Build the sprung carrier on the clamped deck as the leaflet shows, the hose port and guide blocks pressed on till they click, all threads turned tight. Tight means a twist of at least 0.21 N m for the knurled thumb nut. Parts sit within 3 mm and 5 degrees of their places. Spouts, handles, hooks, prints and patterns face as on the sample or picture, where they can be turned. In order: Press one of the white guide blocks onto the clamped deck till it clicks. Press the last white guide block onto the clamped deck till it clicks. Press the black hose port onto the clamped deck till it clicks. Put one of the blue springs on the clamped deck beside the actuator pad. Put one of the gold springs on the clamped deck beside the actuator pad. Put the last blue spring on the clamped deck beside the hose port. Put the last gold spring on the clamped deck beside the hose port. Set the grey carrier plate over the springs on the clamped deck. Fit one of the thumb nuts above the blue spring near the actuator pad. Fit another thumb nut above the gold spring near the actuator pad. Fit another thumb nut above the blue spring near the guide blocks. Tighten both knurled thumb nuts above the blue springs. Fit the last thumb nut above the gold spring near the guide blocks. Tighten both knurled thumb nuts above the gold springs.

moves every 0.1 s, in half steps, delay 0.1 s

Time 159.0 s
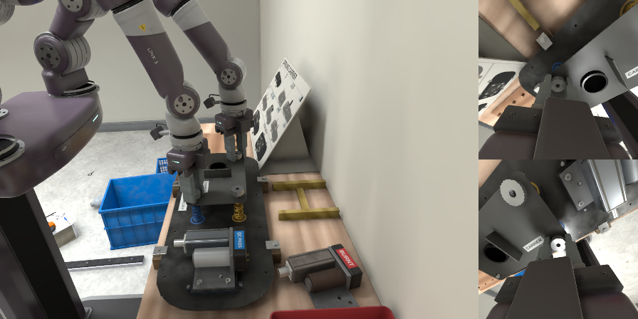C529 R466612403499600501450500413028e437491393 L492610448501600500416501446028e446501457

R500498500498610500500 L498500502500610500500
R500498500498610502500 L498500502500610500500
R500498500500610502500 L498500502500610500500
R500498500500608502500 L498500502500608500500
R500498500500608502500 L498500502500608500500
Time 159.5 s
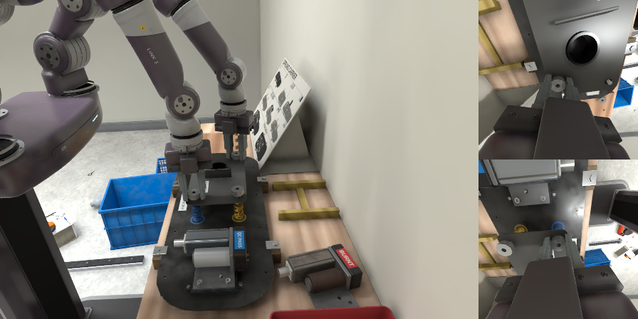C529 R467612403499600501400499499028e437491393 L492611448501600500411500545028e446501457

R500498500498610502500 L498500502500610500500
R498498500500610502500 L498500502500610500500
R498498500500606502500 L498500502500608500500
R498498500500572500500 L498500502500574500500
R498498500500530500500 L498500502500530500500
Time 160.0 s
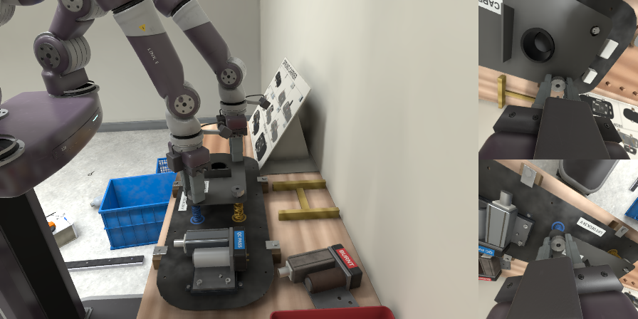C529 R467612403499600501438499579028e437491393 L492611448500600500482500598028e446501457

hold
hold
R498498500500500500513 L498500500500498500513
hold
R498498500500496500500 L500498500500496500500
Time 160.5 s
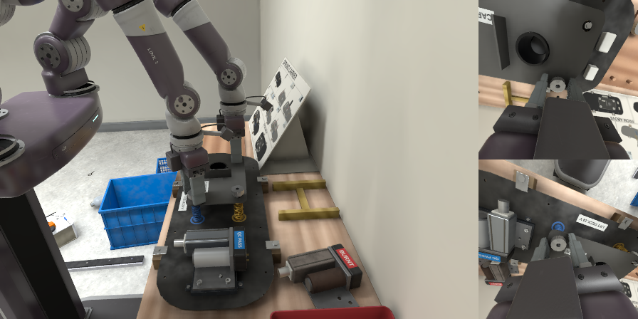C529 R467612403499600501449499586041e437491393 L492611448500600500495500600041e446502457

R498498500500462500500 L498496500500462500500
R498500500500418500500 L498498500500418500500
R498500502500396500500 L498498500500396500500
R498498502502390500500 L498498502500390500500
R498498500502392500500 L498498502502392500500
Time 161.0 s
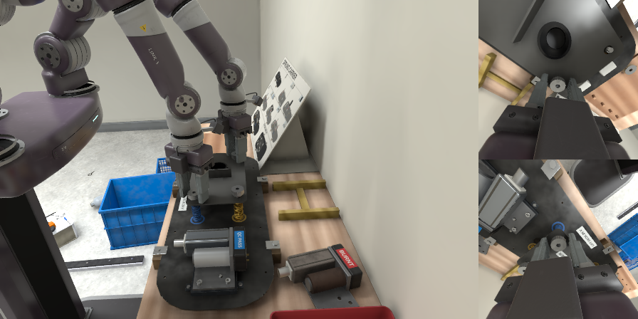C529 R467612403499600500409499542041e437491393 L492611448500600500439500579041e446502457

R498498500500390500500 L498498500502390500500
R498498500500390498500 L498498500500390500500
R498498500502390500500 L498498500500390500500
R498498500502390500500 L498498500500390500500
R500500500500390500500 L498498500500390500500
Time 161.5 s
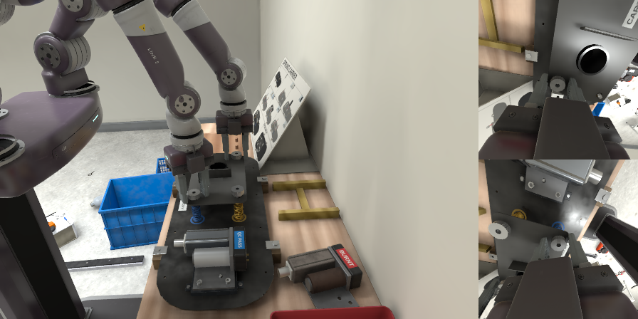C529 R467612403499600501418499443041e437491393 L492611449500600500401500488041e446502457

R498500500500392498500 L498498500500390500500
R498498500500392500500 L498498500500390500500
R498498500500390500500 L498498500500390500500
R498498500502390500500 L498498500500390500500
R498498500502392500500 L498498500500392500500
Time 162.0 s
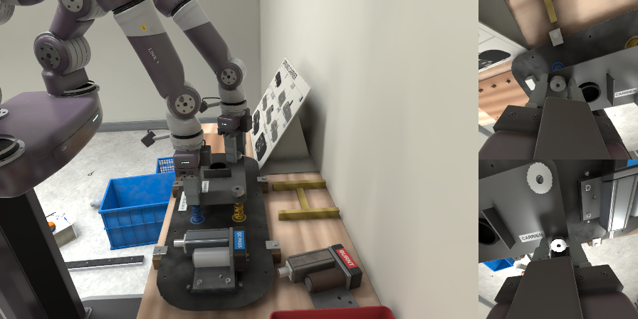C529 R467612403499600500507501400041e437491393 L492611448500600500460500408041e446501457

R500498500500390498500 L498498500500392500500
R498498500500390498500 L498498500500390500500
R498498500500392500500 L498498500500390500500
R498498500500392500500 L498498500500390500500
R498498502500390500500 L498498502500390500500
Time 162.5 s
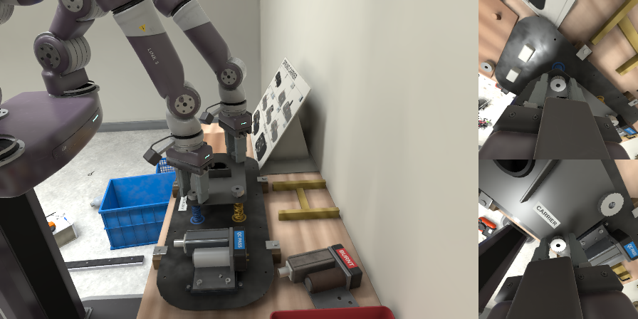C529 R467612403499600501589501454041e437491393 L492611448500600500558500419041e446502457

R498498500500390500500 L498498502500390500500
R498500500500390498500 L498498500500390500500
R498500500502390498500 L498500500500390500500
R498498500502390500500 L498500500500390500500
R498498500500390500500 L498498500500390500500
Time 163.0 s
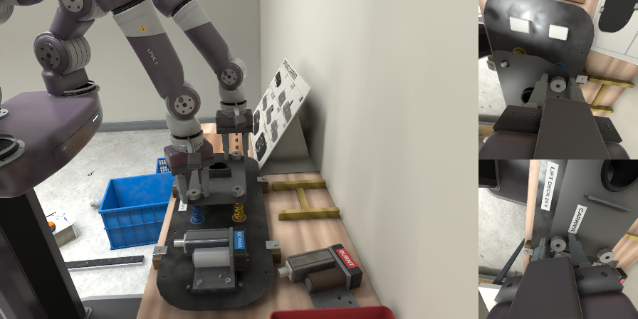C529 R467612403499600501585500553041e437491393 L492611449500600500600500509041e446502457

R498498500500390498500 L498498500500390498500
R498498500500390498500 L498498500500390498500
R498498500500394500500 L498498500500394500500
R498498502500428500500 L500498500500428500500
R498498502500470500500 L500498500500470500500
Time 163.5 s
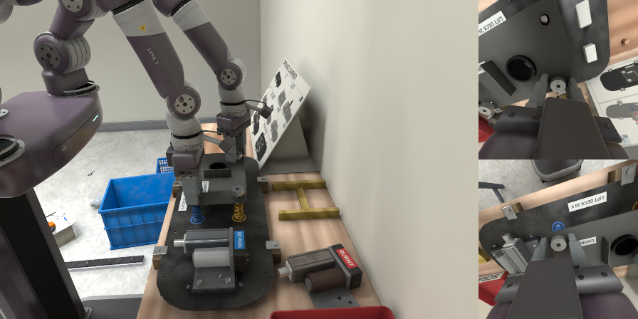C529 R467612403499600500509500600041e437491393 L492611448500600500553500585041e446501457

hold
hold
R498500500502502500475 L498498502500500500475
hold
R498498500500500500500 L498498500
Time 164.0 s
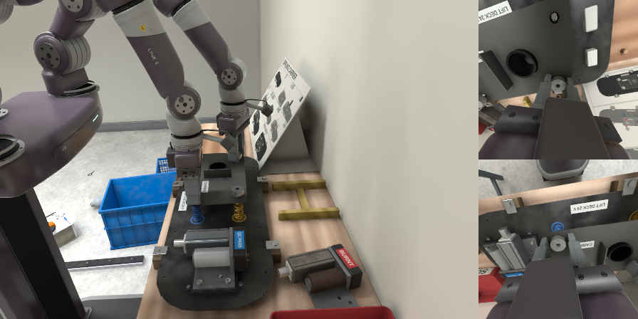C529 R467612403499600501496499600028e437491393 L492611448500600500541500591028e446502457

hold
R498498500500518500500 L498498500500518500500
R498498500498560500500 L498498500500560500500
R498498500498594500500 L498498500500596498500
R498498500498608500500 L498498500500608498500
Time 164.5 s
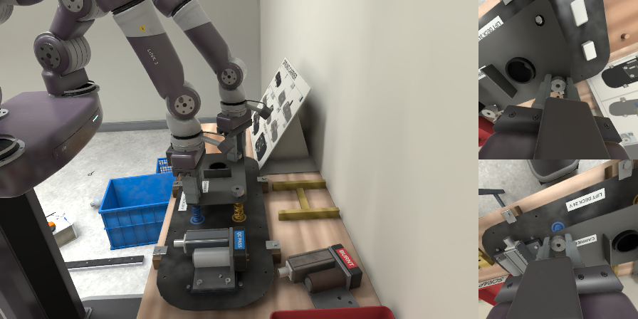C529 R467612403499600501516499599028e437491393 L492611448500600500559500581028e446502457

R498498502498610500500 L498498500500610500500
R498498502498610502500 L498498500500610500500
R500498502498610502500 L498498500500610498500
R500498502500608502500 L498498500500610500500
R500498502500610502500 L498498500500610500500
